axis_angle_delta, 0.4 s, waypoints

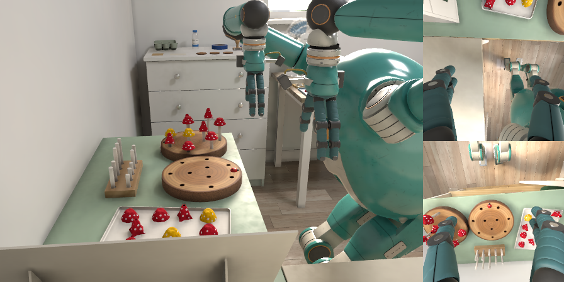R 369 18 251, 0 0 -100, 0 100 0, 126, tips 0 -75 146, 12 74 147, -12 74 147. L 293 326 263, 0 0 -100, 0 -100 0, 126, tips 0 75 145, 12 -74 147, -12 -74 147. Base. Camera 534 988 528, -5 -93 -37, -100 6 -1

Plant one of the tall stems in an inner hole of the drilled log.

right position: 0.2 0.0 -0.1; rotation: 0.04 1.00 0.04 0.1
left position: 0.2 0.0 -0.1; rotation: 0.15 0.99 0.07 0.2
base: 4.5 -0.9 9.3
